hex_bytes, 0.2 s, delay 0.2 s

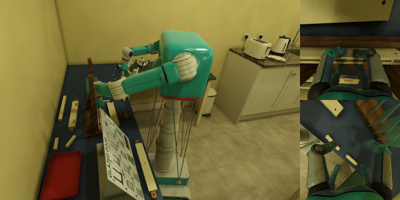R -201 656 1309, -29 95 -15, -33 4 94, 80, tips 0 -47 123, 47 0 123, 0 47 123, -47 0 123. L -292 765 952, -1 100 2, 88 2 -47, 25, tips 0 19 122, 19 0 122, 0 -20 122, -20 0 122. Base. Camera 1585, 4 55 84, 100 -7 0

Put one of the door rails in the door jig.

8008008008008008005BA80080080080080080080080080080080080080D7FD84D800800800EBB800800800800800800800800800800800800800800800
